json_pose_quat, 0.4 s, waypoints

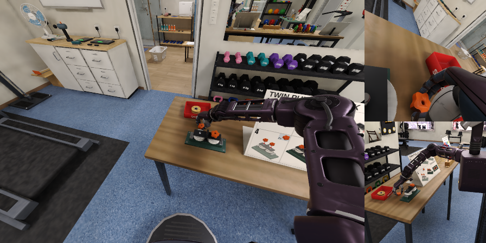R 582 -73 19, -1 0 -100, 80 61 0, 29, tips 13 18 105, 20 60 105, 5 60 105, -8 33 50, -18 33 45. Base. Camera 131 3 526, 68 5 -73, 7 -100 0
{"arm": {"position": [0.582, -0.073, 0.019], "rotation": [0.003, -0.444, -0.896, 0.000], "gripper": 0.029, "thumb": [0.013, 0.018, 0.105], "index": [0.020, 0.060, 0.105], "middle": [0.005, 0.060, 0.105], "ring": [-0.008, 0.033, 0.050], "little": [-0.018, 0.033, 0.045]}, "base": [0.000, 0.000, 0.000]}

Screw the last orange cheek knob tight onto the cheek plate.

{"arm": {"position": [0.581, -0.073, 0.069], "rotation": [0.001, -0.438, -0.899, 0.002], "gripper": 0.014, "thumb": [0.013, 0.029, 0.103], "index": [0.019, 0.055, 0.104], "middle": [0.005, 0.055, 0.104], "ring": [-0.008, 0.033, 0.049], "little": [-0.018, 0.033, 0.044]}}
